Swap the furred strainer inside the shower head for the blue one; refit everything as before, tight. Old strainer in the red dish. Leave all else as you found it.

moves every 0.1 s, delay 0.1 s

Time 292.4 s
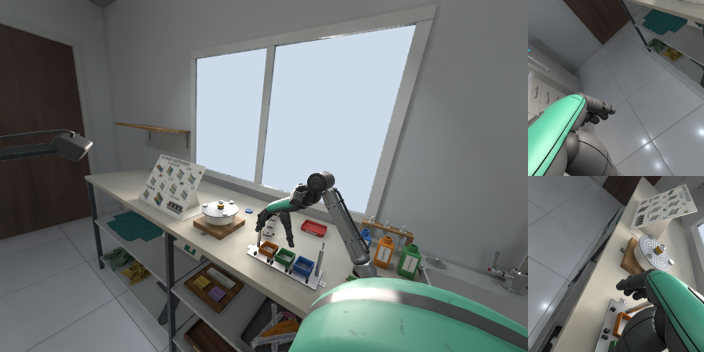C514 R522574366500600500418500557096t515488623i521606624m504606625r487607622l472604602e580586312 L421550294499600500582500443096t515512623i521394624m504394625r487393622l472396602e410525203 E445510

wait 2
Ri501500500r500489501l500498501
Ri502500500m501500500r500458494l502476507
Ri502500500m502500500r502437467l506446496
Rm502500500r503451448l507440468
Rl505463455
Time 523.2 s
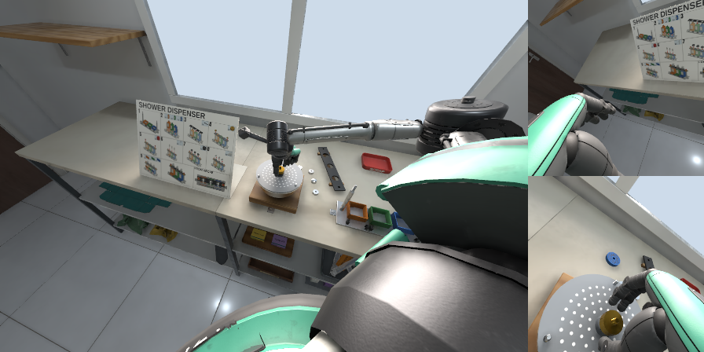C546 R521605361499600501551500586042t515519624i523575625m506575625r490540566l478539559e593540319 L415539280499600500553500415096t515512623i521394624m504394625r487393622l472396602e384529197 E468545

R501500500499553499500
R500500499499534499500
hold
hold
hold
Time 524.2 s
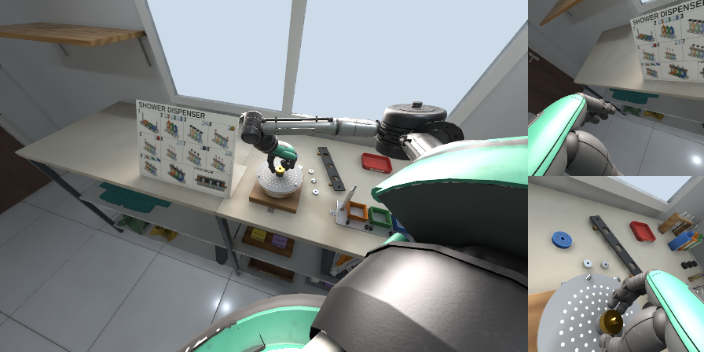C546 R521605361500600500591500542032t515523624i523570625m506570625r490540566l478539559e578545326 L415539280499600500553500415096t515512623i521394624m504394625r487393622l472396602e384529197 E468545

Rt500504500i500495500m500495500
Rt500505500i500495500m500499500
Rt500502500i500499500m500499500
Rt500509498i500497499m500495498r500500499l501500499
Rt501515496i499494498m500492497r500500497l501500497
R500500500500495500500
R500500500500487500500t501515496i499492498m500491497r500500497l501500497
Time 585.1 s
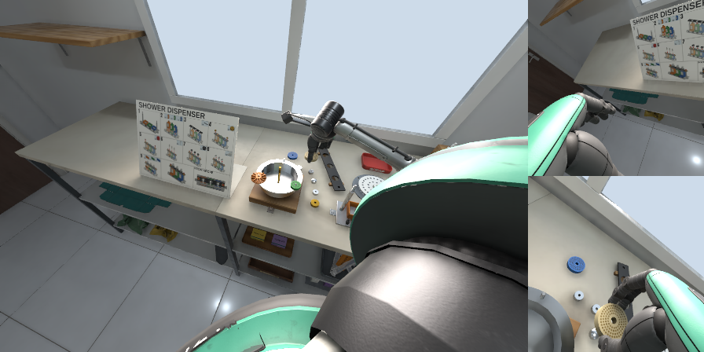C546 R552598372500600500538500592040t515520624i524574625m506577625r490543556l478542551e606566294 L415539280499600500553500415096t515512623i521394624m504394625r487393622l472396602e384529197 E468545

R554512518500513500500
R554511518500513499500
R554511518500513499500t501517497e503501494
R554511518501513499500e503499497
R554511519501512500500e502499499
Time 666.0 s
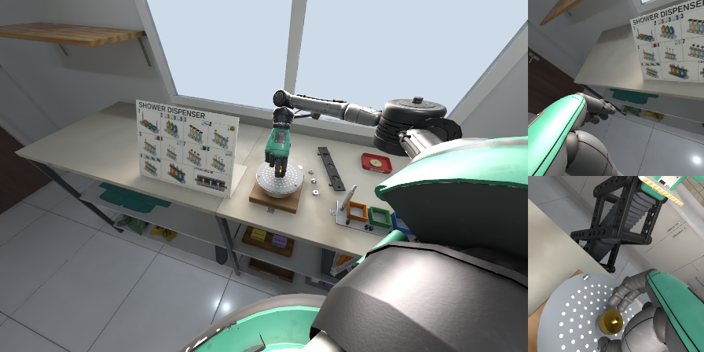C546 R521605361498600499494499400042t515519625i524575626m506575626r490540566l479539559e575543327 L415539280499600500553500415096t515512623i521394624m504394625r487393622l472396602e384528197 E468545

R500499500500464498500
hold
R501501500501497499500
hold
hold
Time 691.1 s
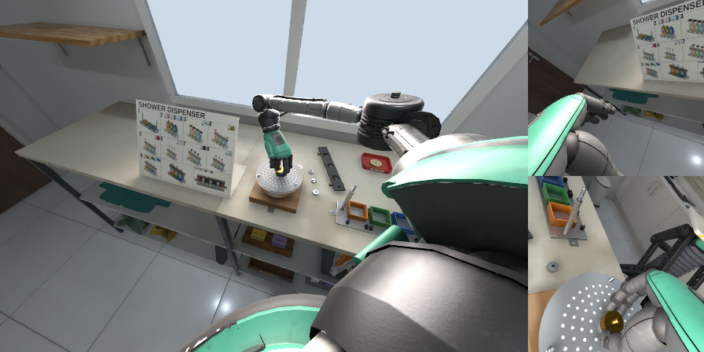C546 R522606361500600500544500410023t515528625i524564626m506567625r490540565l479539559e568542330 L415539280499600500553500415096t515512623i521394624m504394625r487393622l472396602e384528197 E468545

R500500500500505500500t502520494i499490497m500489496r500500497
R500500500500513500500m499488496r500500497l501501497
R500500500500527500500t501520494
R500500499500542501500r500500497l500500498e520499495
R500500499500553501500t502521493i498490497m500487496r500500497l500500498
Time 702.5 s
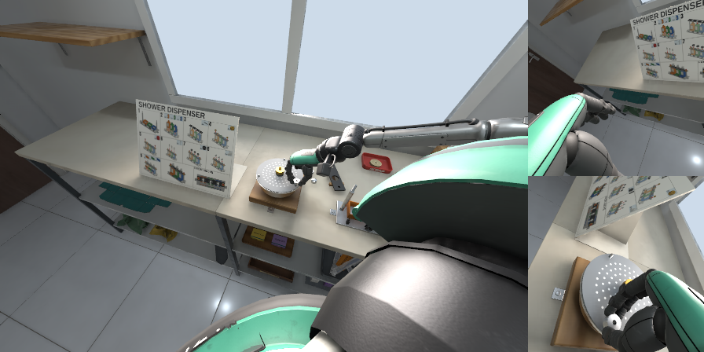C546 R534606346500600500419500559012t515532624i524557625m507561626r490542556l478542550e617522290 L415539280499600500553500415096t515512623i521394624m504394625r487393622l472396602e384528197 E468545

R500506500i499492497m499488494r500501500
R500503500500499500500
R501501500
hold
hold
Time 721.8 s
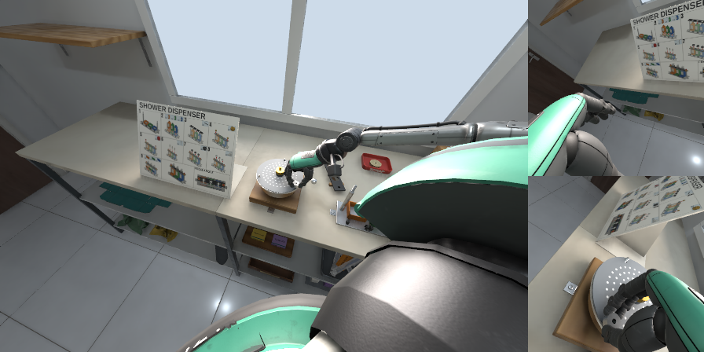C546 R534609347500600499410500543012t516533624i525558626m507562626r489542556l478542551e617525292 L415539281499600500553500415096t515512623i521394624m504394625r487393622l472396602e384529197 E468545

R501499500500532500500e504504493
R501500500500534500500
R501500500500540499500e501516502
R501500500500547499500
R500500501500554499500
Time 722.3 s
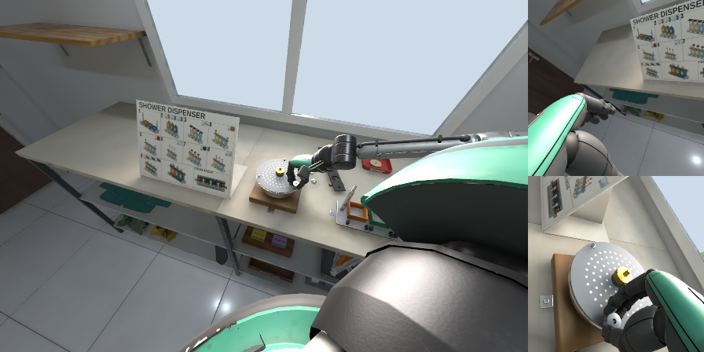C546 R534609347500600499452501588012t516533624i525558626m507562626r489542556l478542551e618527290 L415539280499600500553500415096t515512623i521394624m504394625r487393622l472396602e384528197 E468545

R501500501501558499500
R501500501501560499500
R501500501500560500500
R501500501499560500500
R502500500499560499500e457515537
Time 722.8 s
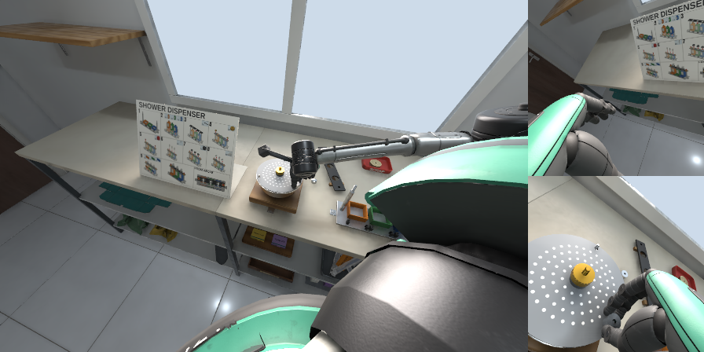C546 R534609347499600500548500588012t516533624i525557626m507561626r489542556l478542551e606537308 L415539280499600500553500415096t515512623i521394624m504394625r487393622l472396602e384529197 E468545

R501500500500549498500
R501499499500527498500
hold
R501500499500501500500
hold
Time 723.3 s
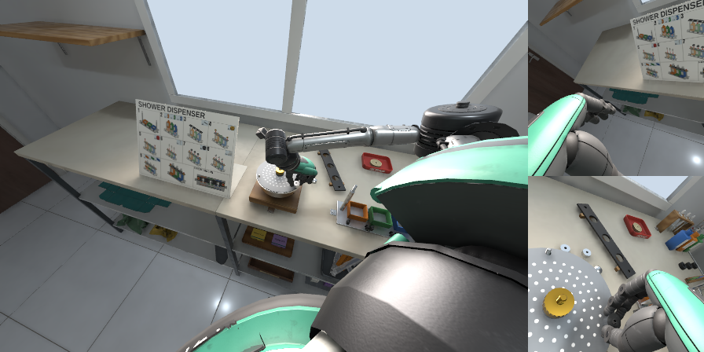C546 R534608347500600500587500549012t516533624i525557626m507561626r489542556l478542551e593542318 L415539280499600500553500415096t515512623i521394624m504394625r487393622l472396602e384528197 E468545

hold
R501500499500498500500t501517494i497491496m499489495
R501500499500495500500t500507499i499497499m500496499
R500500499500488501500t500499500i500501500m500501500
R500499499500480501500t500499500
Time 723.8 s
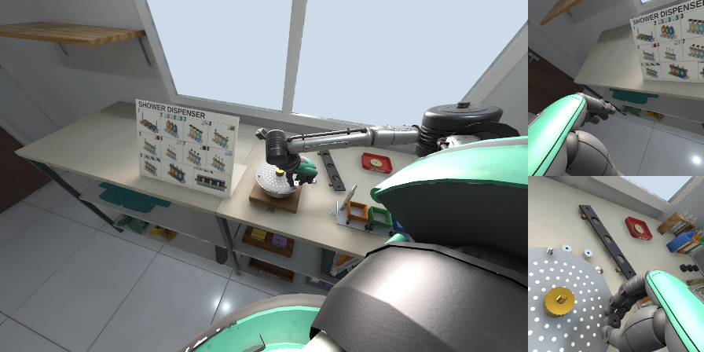C546 R534608347501600500585499552013t516532625i524558626m506561626r489542556l478542551e593542318 L415539280499600500553500415096t515512623i521394624m504394625r487393622l472396602e384528197 E468545

R500500499500465500500t500499500i500501500m500502500
R500500499500451500500t499498500i500501500m500502500
R501500498500443500500t499495499i500506499m500505499r500500501l500500501
R501499498500441500500t498491499i500511499m500509499r500500503l500499504
R501498498500440500500t499494500i499509500m500506500r500499504l500499503
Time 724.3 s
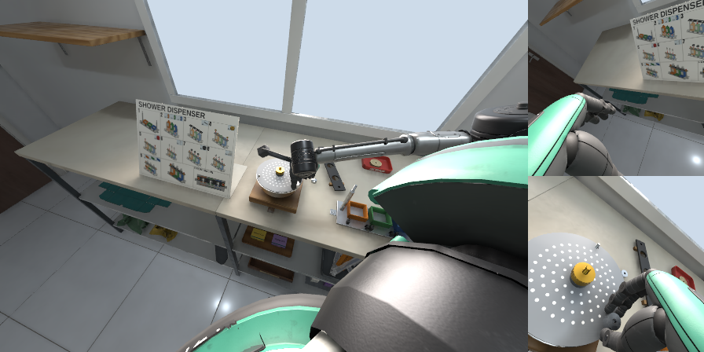C546 R534609347500600500529500596022t516527624i525563625m506566626r490542556l478542551e606537308 L415539280499600500553500415096t515512623i521394624m504394625r487393622l472396602e384528197 E468545

R500498499500441501500t499497500r500498506l501498505
R501498500501447501500r500499504l500500503
R501499500501453502500m500499500r500500504l500500503
R501499501501458501500r500500502l501500502
R501498502501462501500r500500502l501500501
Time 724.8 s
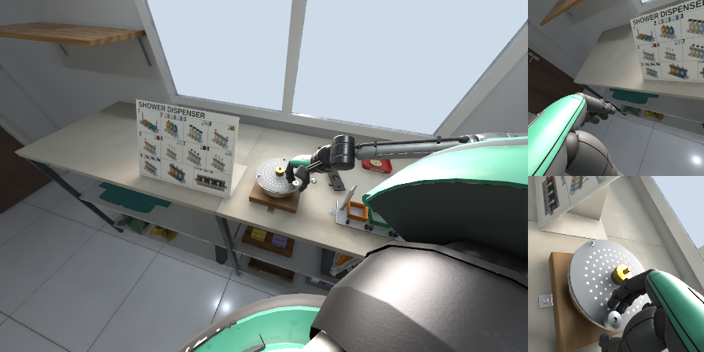C546 R534609346501600499442501581033t515523624i524570626m506571626r490541564l478540557e618528291 L415539280499600500553500415096t515512623i521394624m504394625r487393622l472396602e384528197 E468545

R501498502500465501500r500500502l501500501e500498500
R501499502500467501500
R501500502500466500500r500499501l500499501
R501501501500463500500
R500499500500458500500
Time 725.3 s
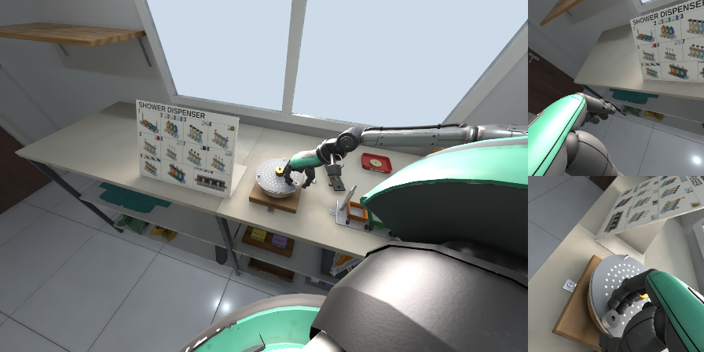C546 R535609347501600500406501533033t515523624i524570626m506570626r490540566l478539559e617527291 L415539280499600500553500415096t515512623i521394624m504394625r487393622l472396602e384529197 E468545

R500500500500452500500
R499499500500446500500
R499500500500443500500
R500500500499442500500
R500500500499441500500
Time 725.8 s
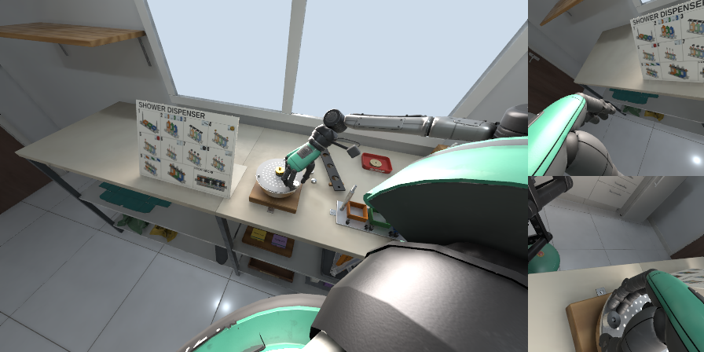C546 R535608347500600501415500448033t515523624i524570626m506570626r490540566l478539559e610534304 L415539280499600500553500415096t515512623i521394624m504394625r487393622l472396602e384529197 E468545

R500500500500441499500
R500500500500441499500e464511529
R500500501500441498500
R500500501501441498500
R500500501501441499500
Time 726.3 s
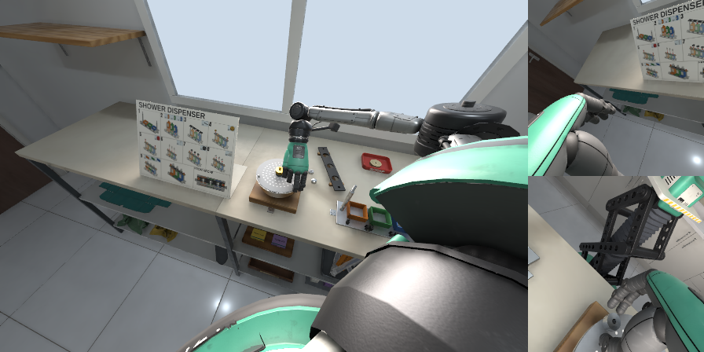C546 R535608347499600499500499400033t515523624i524570626m506570626r490540566l478539559e593541319 L415539280499600500553500415096t515512623i521394624m504394625r487393622l472396602e384529197 E468545

R500500501500452499500
R500500500500473499500
R500500500501491499500
hold
hold
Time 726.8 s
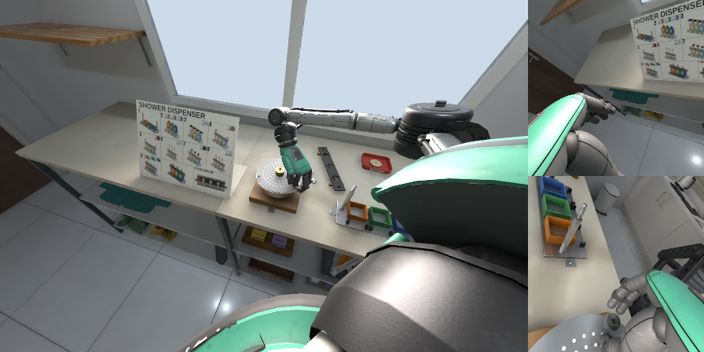C546 R535608347499600499552500414033t515523624i524570626m506570626r490540566l478539559e585543323 L415539280499600500553500415096t515512623i521394624m504394625r487393622l472396602e384529197 E468545

Rt500502500i500497500m500497499
Rt500505500i500494500m500494499
hold
Rt500504500i500494500m500495500
Rt500504500i500494500m500496500
Rt500504500i500494500m500496500
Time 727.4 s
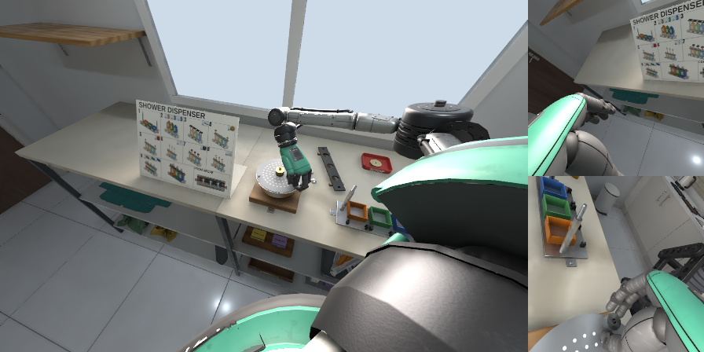C546 R535608347500600500551500414022t515528624i524564626m506564625r490540566l478539559e585543323 L415539280499600500553500415096t515512623i521394624m504394625r487393622l472396602e384529197 E468545

Rt500504500i500494500m500501500
Rt500504500i500498500m500501500
Rt500503499i499497499m500497499l501500500
Rt500511497i498493497m500493498r500501498l501500498
R500500500500501500500t501514495i498491496m499492497r500500497
R500500500500507500500l501500497e502495500
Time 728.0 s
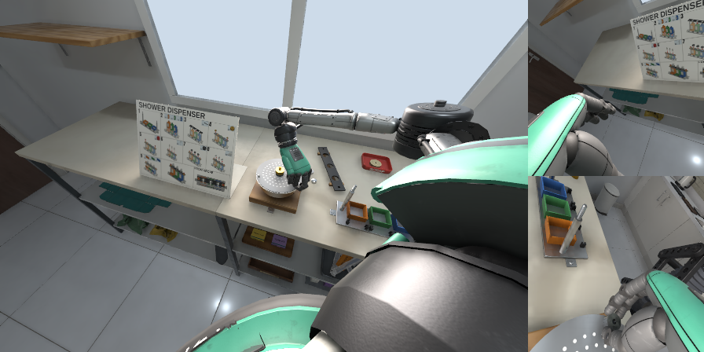C546 R535608347500600500551500414014t515532624i524558626m507562625r490540565l479539558e585543323 L415539280499600500553500415096t515512623i521394624m504394625r487393622l472396602e384529197 E468545

R500500500500517500500t501515495i499491497m499492497r500500497
R500500500500533500500r500500497l501501498
R500500499500548500500r500500497l500500498
R500500499500557500500t502515495i498491497m500491497r500500497l500500498
R500500500500559501500t502517494i497490496m500490496l500500498
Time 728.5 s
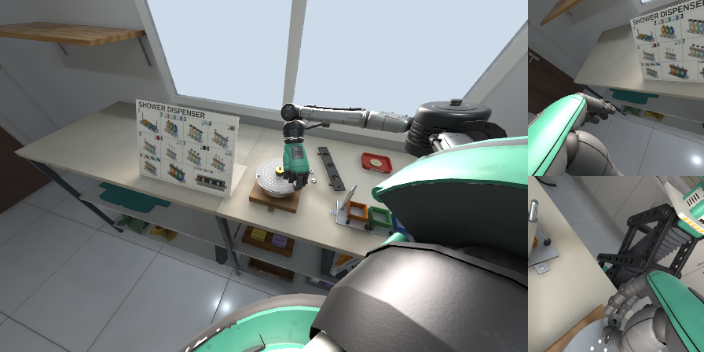C546 R535608347501600500502500400013t515532624i524558625m506562625r490540560l479540555e590542321 L415539280499600500553500415096t515512623i521394624m504394625r487393622l472396602e384528197 E468545

R500500500501559501500t502519494r500501497l500501498
R500500500501559501500t502520493i498489496m500489496l500501498
R500500501501560501500
R500500501501559501500i498489496r500501499l500501499
R501500501501559501500
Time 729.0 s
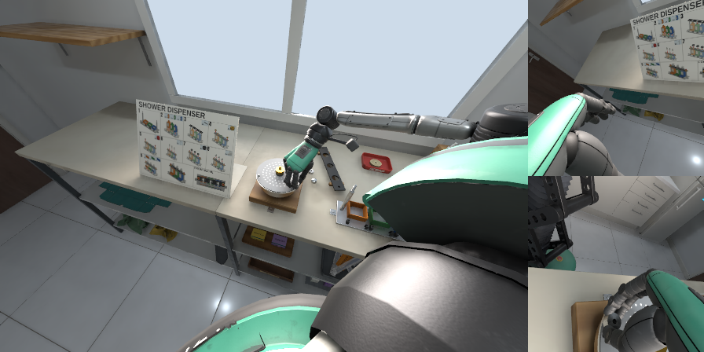C546 R535608347500600500415500447012t515533624i525558625m507562625r490541557l478541552e606536308 L415539280499600500553500415096t515512623i521394624m504394625r487393622l472396602e384528197 E468545

R501500501501558501500
R501500501501552500500r500501499e518485471
R501500501501544500500
R501500502501538501500
R501500501501534501500
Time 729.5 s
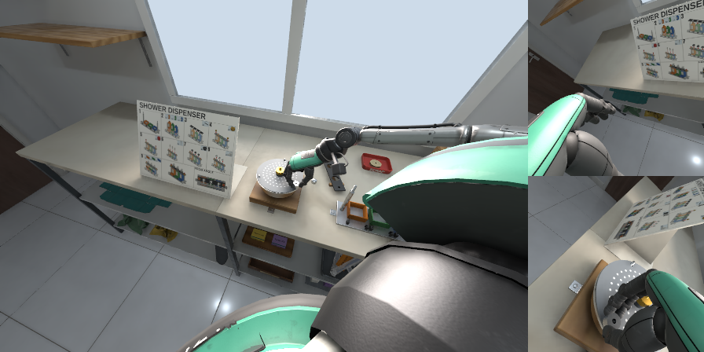C546 R534609347500600499406500533012t515533624i525558625m507562626r490542556l478541551e617528293 L415539281499600500553500415096t515512623i521394624m504394625r487393622l472396602e384529197 E468545

R501500500500533500500
R501500500500534499500e502506495
R500500500500537499500t503519494m498488495r499501500
R500500500500543499500
R501500500500550499500
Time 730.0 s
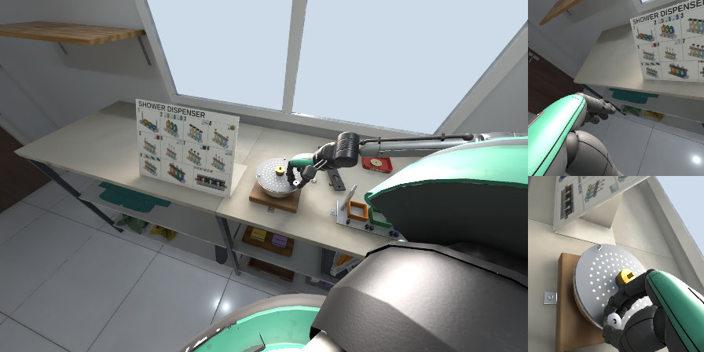C546 R534608346500600499442501582012t516533624i525558625m506562626r490542556l478541551e619527289 L415539280499600500553500415096t515512623i521394624m504394625r487393622l472396602e384528197 E468545

R501500501501556499500
R501500501501559499500
R501500501500559499500
R501500501500559500500e459517546
R501500501500560499500t500519493i497488496
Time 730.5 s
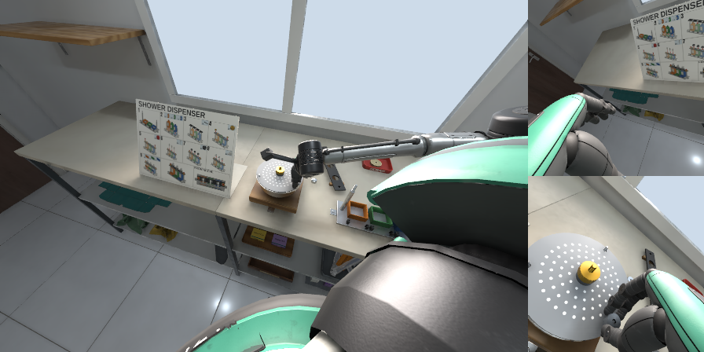C546 R534608347499600500535500594012t517533624i525558626m505561625r489543556l478541551e609535305 L415539280499600500553500415096t515512623i521394624m504394625r487393622l472396602e385528197 E468545

R502500500500559499500
R501500499500543499500
R501500499500520499500
hold
hold
